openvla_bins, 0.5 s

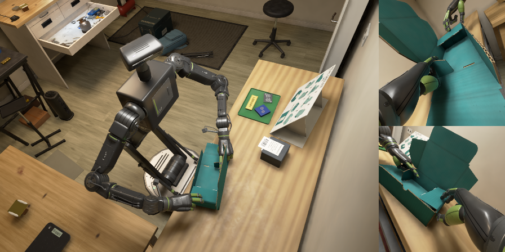R 12 363 1254, 46 36 81, 87 -33 -35, 44, tips 15 37 125, 25 95 124, 1 95 124, -10 41 66, -21 39 59. L 185 204 1435, 10 85 51, 0 -51 86, 0, tips 20 -89 77, 36 -139 101, 6 -40 64, -10 -38 58, -22 -38 54. Base. Camera 2138, -11 -60 -79

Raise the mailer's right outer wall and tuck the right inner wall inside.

129 126 130 129 142 143 122 129 126 127 128 128 128 128 128 128 128 128 128 128 128 128 128 128 128 128 128 128 0 128 128 128 128 128 128 128 128 128 128 128 128 128 128 128 128 128 128
